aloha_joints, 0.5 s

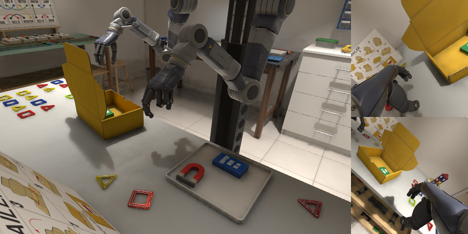R joints 99 32 -61 114 60 -85 -28, 405 -375 944, 16 4 -99, 95 26 17, 57, tips 15 11 124, 23 82 125, 6 83 125, -10 40 66, -21 39 59. L joints -6 24 -13 104 -6 -90 16, 514 99 910, 2 0 -100, -100 2 -2, 62, tips 15 -9 124, 24 -85 125, 7 -85 126, -10 -40 66, -22 -39 60. Torso joints 582. Base. Camera 926 555 1209, -64 -60 -47, -70 72 3
[-0.103, 0.413, -0.223, 1.811, -0.103, -1.573, 0.286, 0.64, 0.015, -0.009, 0.124, 0.024, -0.085, 0.125, 0.007, -0.085, 0.126, -0.010, -0.040, 0.066, -0.022, -0.039, 0.060, 1.721, 0.563, -1.067, 1.985, 1.042, -1.478, -0.491, 0.59, 0.015, 0.011, 0.124, 0.023, 0.082, 0.125, 0.006, 0.083, 0.125, -0.010, 0.040, 0.066, -0.021, 0.039, 0.059, 0.582, 0.000, 0.000, 0.000]

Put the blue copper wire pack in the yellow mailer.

[0.140, 0.321, -0.082, 1.927, 0.058, -1.579, -0.031, 0.64, 0.015, -0.008, 0.124, 0.024, -0.085, 0.125, 0.007, -0.085, 0.126, -0.010, -0.040, 0.066, -0.021, -0.039, 0.060, 1.721, 0.563, -1.068, 1.986, 1.041, -1.478, -0.490, 0.59, 0.015, 0.011, 0.124, 0.023, 0.082, 0.125, 0.006, 0.083, 0.125, -0.010, 0.040, 0.066, -0.021, 0.039, 0.059, 0.582, 0.000, 0.000, 0.000]
